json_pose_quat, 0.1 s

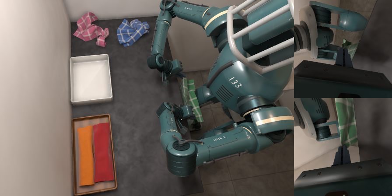R 178 -178 54, -74 5 -67, 67 0 -74, 3. L 181 49 51, -72 -3 -69, 69 -1 -72, 3. Camera 511 372 1063, -12 -40 -91, -99 15 6
{"right": {"position": [0.178, -0.178, 0.054], "rotation": [0.302, -0.653, -0.640, 0.270], "gripper": 0.003}, "left": {"position": [0.181, 0.049, 0.051], "rotation": [0.267, -0.648, -0.652, 0.291], "gripper": 0.003}}

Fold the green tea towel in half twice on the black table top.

{"right": {"position": [0.192, -0.178, 0.050], "rotation": [0.307, -0.651, -0.637, 0.276], "gripper": 0.000}, "left": {"position": [0.195, 0.049, 0.048], "rotation": [0.274, -0.645, -0.648, 0.298], "gripper": 0.000}}
